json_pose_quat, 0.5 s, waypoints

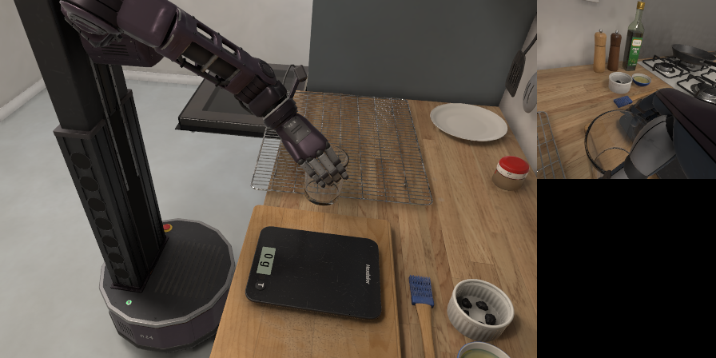R 566 -330 151, 43 28 -86, 60 -80 4, 77, tips 14 -9 103, 17 85 106, 3 76 105, -10 77 102, -23 78 91. Camera 560 -942 604, -13 76 -63, 99 17 0
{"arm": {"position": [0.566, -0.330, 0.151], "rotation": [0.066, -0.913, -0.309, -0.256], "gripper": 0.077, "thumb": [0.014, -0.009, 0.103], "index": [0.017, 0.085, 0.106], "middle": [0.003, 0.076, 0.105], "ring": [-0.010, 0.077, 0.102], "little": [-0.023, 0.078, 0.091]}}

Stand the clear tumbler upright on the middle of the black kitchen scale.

{"arm": {"position": [0.564, -0.453, 0.151], "rotation": [0.035, -0.944, -0.201, -0.261], "gripper": 0.062, "thumb": [0.015, 0.017, 0.106], "index": [0.017, 0.069, 0.108], "middle": [0.003, 0.066, 0.104]}}
